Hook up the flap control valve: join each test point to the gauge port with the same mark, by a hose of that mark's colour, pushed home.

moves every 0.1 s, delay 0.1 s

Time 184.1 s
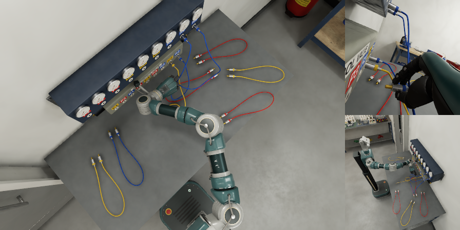C577 R503787362533576556572441537008t511530624i527549625m508556626r490543556l478542551e540739291

R482498517503501500500
R486498514
R490499509
R494498505
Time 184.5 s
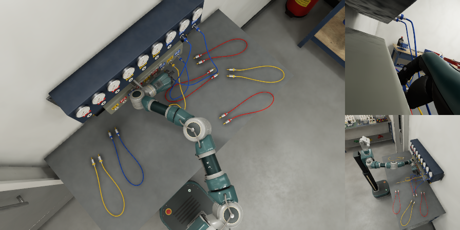C577 R497787369535572560573439531008t511530624i527549625m508556626r490543556l478542551e528744288

R495499503
R496499502
R497500501
R498499500
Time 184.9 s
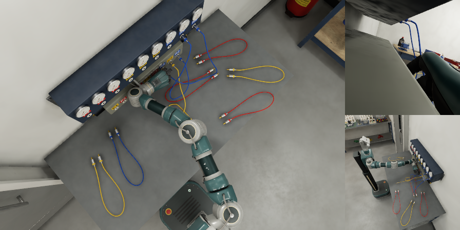C577 R495787372535572560573439531008t511530624i527549625m508556626r490543556l478542551e524745287

hold
hold
hold
hold
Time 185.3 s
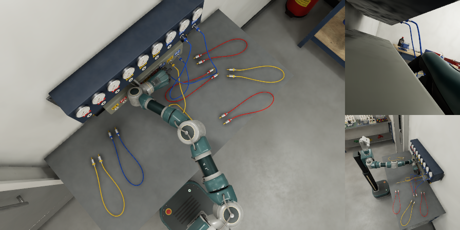C577 R494787372535572560573439531008t510530624i527549625m508556626r490543556l478542551e524746287

R497499498
R495500498t510541481i491483492m496479488
R494500499t510543479i491482491m496478487
R493501500t511543479i491480490
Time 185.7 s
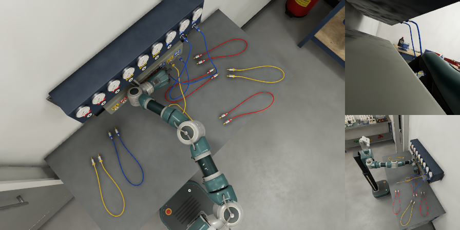C577 R494787372535572560573439530008t510530624i527550625m508556626r490543556l478542551e523746286

R494501501i492478489m497477487
R494502501
hold
R494502501
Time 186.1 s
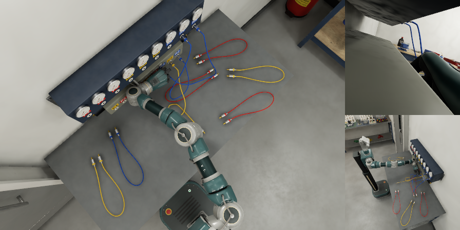C577 R493787372535572560574439530007t508532624i525551626m507557627r490543556l478542551e520748285

hold
Rt512541480i492477488m497475485
hold
hold
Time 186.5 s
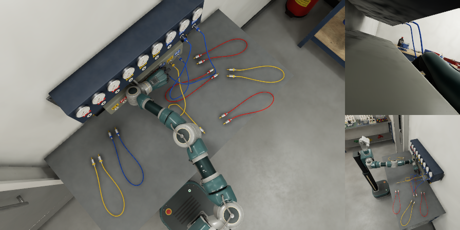C577 R493787373535572560574439530007t508532624i525552626m507557627r490543556l478542551e519749284

hold
hold
R496501500
R497501500t513542478i492476487m497474484
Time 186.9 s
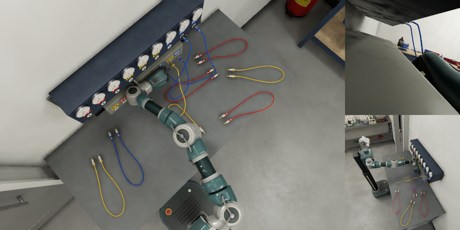C577 R493787373535572560574439530007t508532624i525551626m507557627r490543556l478542551e519749284

Rt513543478
R496501500
hold
hold
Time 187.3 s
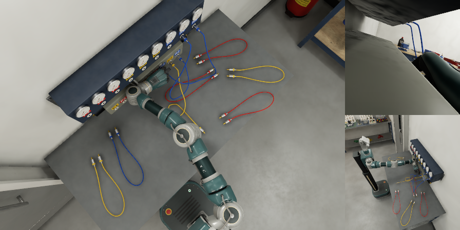C577 R492787373535572560574439530007t508532624i524551626m507557627r490543556l478542551e519749284

R496502500
Rt511534486i494482491m498480489
R497500500t504512497i498494498m499493497
R498499499t500499500i500501500m500501500
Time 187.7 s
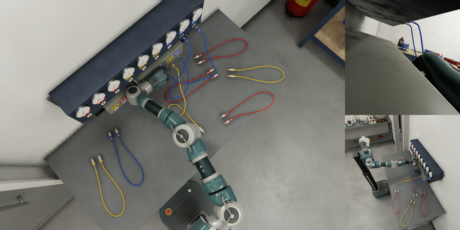C577 R493787373535572560574439530007t507532624i525551626m507557627r490543556l478542551e518749284

R499499499t500499500
Rt501498500i499501500m500501500
R501498497t501498500i499501499m500501499
R502498496501499500500t502495500i500507500m500505499r500499501l500499501
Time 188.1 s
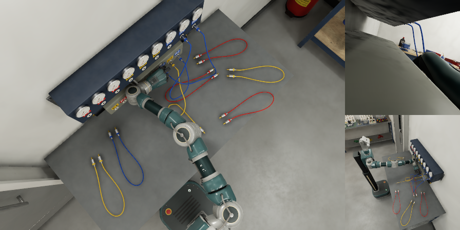C577 R492787374535572560573439531012t507530624i524554627m507560627r490543556l478542551e519748285

R505499493506496502500t505492500i501515498m500510498r500499502l500498504
R510500489512492505500t506496501i499515499m500508499r500498506l500499503
R514501486518487511500t505500500i499508499m500504499r500499504l501498504
R516503485521485518500i499501500m500499500l501499504
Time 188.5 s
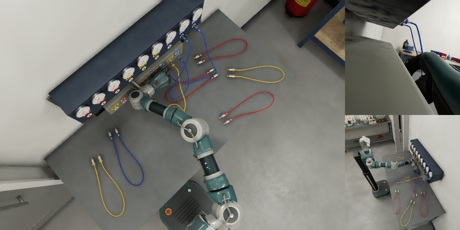C577 R494787372527567570574439530030t512523624i524568625m507569625r490541560l478540554e527745288

R514503487519485526500t502502500r500498503l501499504
R510503490514487532500r500498503
R507502493509490535500r500499503
R506502496505492536500l500500501
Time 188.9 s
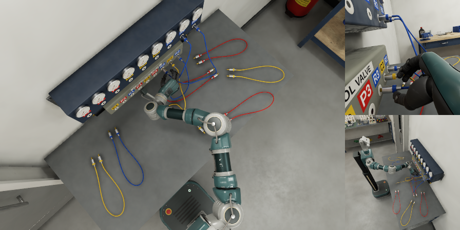C577 R498788368490551585586462533026t514526624i524567625m507567625r490539563l479539559e550742293

R505502498502493537500r500501502
R505502498499494537500
R505502498496495537500
R504502499495495537500
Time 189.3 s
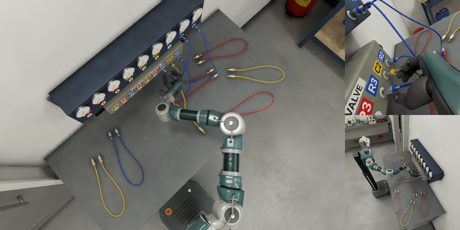C577 R499788368459537584591508541026t515526624i524567625m507567625r490540565l478539559e566744293

R503503499494495537500
R503503499493495537500r500500501
R502502499491495536500
R502502500491495535500
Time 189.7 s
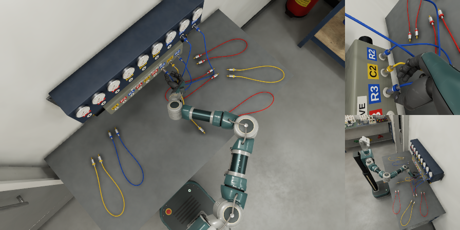C577 R499789368440518578572555543026t515526624i524567625m507567625r490540566l478539559e580747290

R501502500491495531500
R501502499493496525500m499501500r500501500
R501501498496497515500
hold
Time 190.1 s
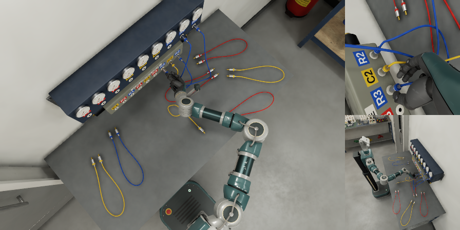C577 R499789368432501573542583538026t515526624i524567625m506567625r490540566l478539559e590750287

hold
R499499499
hold
hold
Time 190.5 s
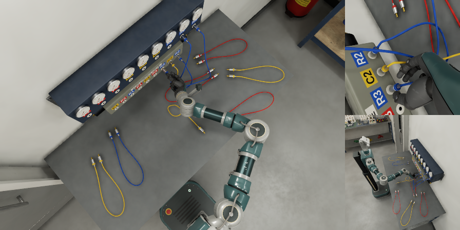C577 R499789368431500572540584538027t515526624i524567625m506568625r490541566l478539559e591750286

hold
Rm501500499
Rt501502500i499499500m500500499
Rt501513500i498491500m498489501
Rt501513500i498491500m498490501
Ri499491500m499489500
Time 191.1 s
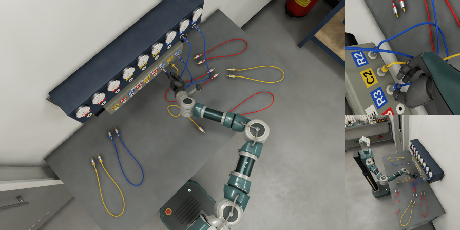C577 R499789368431500572540584538016t515532625i522563625m505563626r490541566l478539559e591750286

Ri499493500
hold
Rm499497499
Rm499495499
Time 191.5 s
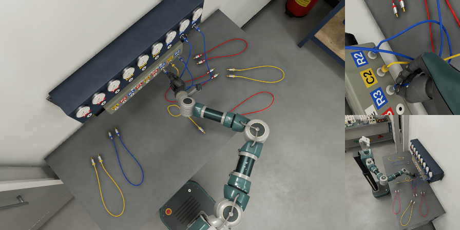C577 R499789368431500572540584538001t516539624i521554625m504556626r490541566l478539559e591750286

Rm499494499
hold
Rm501496498
Rt500501500m502497498
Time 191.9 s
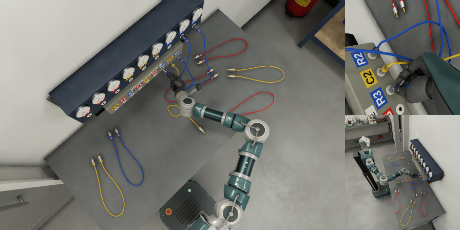C577 R499789368431500572540584538000t516539625i521554625m503553626r490541566l478539559e591750286

Rt499502500m503499497
Rm503500497
Rt498503499m502500497
Rm500499498
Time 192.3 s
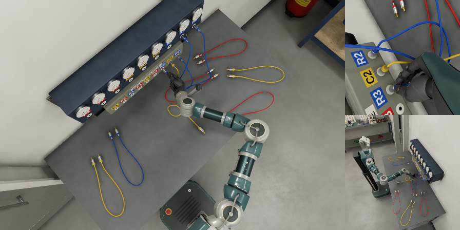C577 R499789368431500572540584538000t516539625i521554625m506555624r490541566l478539559e591750286

Rm497498500
R499499499
R497499500
R495498502
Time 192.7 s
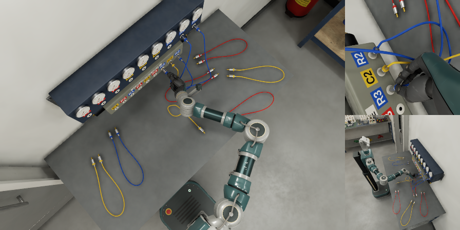C577 R499789368431500572540584538000t515540624i521554625m504555624r490541566l478539559e591750286

R494497503
R493497504
R492497504500500500500e491497504
R491496505t499499500m501499502e490497504
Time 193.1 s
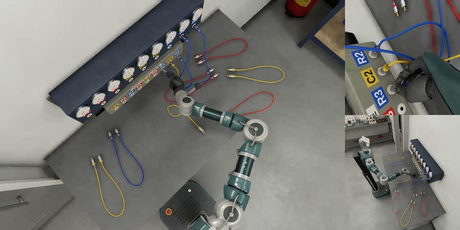C577 R498789369431500573540584537000t515540624i521554625m503554624r490541566l478539559e590750287

R489496506t498499500m502498503e490497504
R488497507m502497502
R485496509t497503499m501498503
R483494510t497507498m500501503
